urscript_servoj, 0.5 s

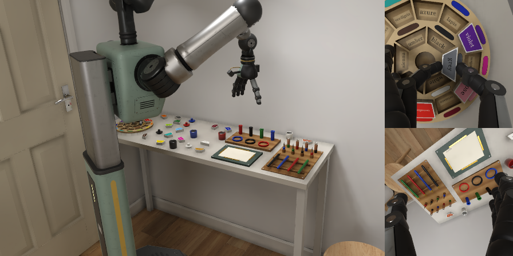R joints 128 23 -120 104 -68 30 78, 518 -113 311, 0 0 -100, 0 100 0, 126, tips 0 -75 145, 23 74 147, 0 74 147, -23 74 147. L joints 88 81 -124 74 -79 3 -9, 244 673 39, -42 5 -91, 4 100 4, 18, tips 0 19 145, 23 -83 143, 0 -17 147, -23 -86 142. Torso joints 761. Base. Camera -399 -1347 797, 43 82 -38, 88 -48 -6
servoj([2.2346, 0.3957, -2.1026, 1.8098, -1.1797, 0.5263, 1.3558]) # right
rq_move(0) # right
set_thumb([0.000, -0.075, 0.145]) # right
set_index([0.023, 0.074, 0.147]) # right
set_middle([0.000, 0.074, 0.147]) # right
set_ring([-0.023, 0.074, 0.147]) # right
servoj([1.5311, 1.4215, -2.1568, 1.2886, -1.3856, 0.0544, -0.1622]) # left
rq_move(218) # left
set_thumb([0.000, 0.019, 0.145]) # left
set_index([0.023, -0.083, 0.143]) # left
set_middle([0.000, -0.017, 0.147]) # left
set_ring([-0.023, -0.086, 0.142]) # left
set_torso([0.761])
set_base([0.000, 0.000, 0.0000])

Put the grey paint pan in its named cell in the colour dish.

servoj([2.2345, 0.3944, -2.1025, 1.8084, -1.1800, 0.5269, 1.3555]) # right
servoj([1.4938, 1.3863, -2.1628, 1.2251, -1.3663, 0.1204, -0.2054]) # left
rq_move(248) # left
set_thumb([0.000, 0.013, 0.143]) # left
set_middle([0.000, -0.007, 0.144]) # left
set_ring([-0.023, -0.091, 0.138]) # left
set_base([0.000, 0.000, -0.0002])
